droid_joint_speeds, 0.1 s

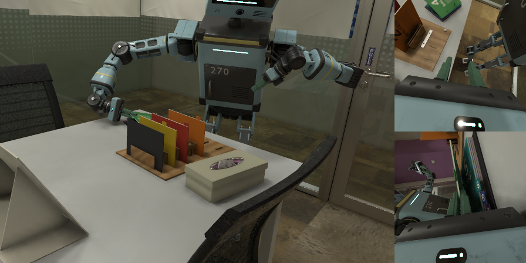R joints 79 76 -101 73 -4 85 -56, 355 -410 55, 1 98 -18, 15 -17 -97, 5. L joints 94 64 -59 128 -59 73 -49, 349 155 262, -23 -67 -71, -94 33 -1, 39. Torso joints 406. Base. Camera 1844 225 576, -92 -20 -34, -23 97 7

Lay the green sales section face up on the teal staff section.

[0.00, 0.02, 0.01, -0.01, -0.01, 0.03, 0.00, 0.71, 0.00, 0.01, 0.00, 0.01, 0.00, 0.00, 0.00, 0.65, 0.000, 0.000, 0.000, 0.00]
